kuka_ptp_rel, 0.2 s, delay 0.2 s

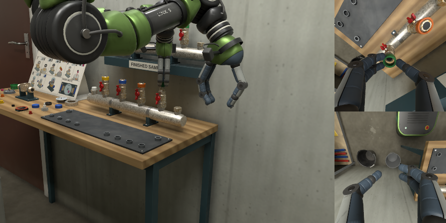R joints 9 -12 120 -39 -95 -111, 378 -335 195, 0 0 -100, -8 100 0, 37, tips 0 -28 146, 12 27 147, -12 27 147. L joints -30 22 75 -38 -83 -109, 582 5 168, -1 0 -100, 76 65 0, 22, tips 0 20 145, 12 -19 147, -12 -19 146. Torso joints 790. Base. Camera -298 -688 375, 77 58 -28, 61 -79 3

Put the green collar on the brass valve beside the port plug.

L: PTP_REL {A1 -0.07, A2 0.07, A3 -1.07, A4 -0.11, A5 0.75, A6 0.68}
L: GRIP(7.0)
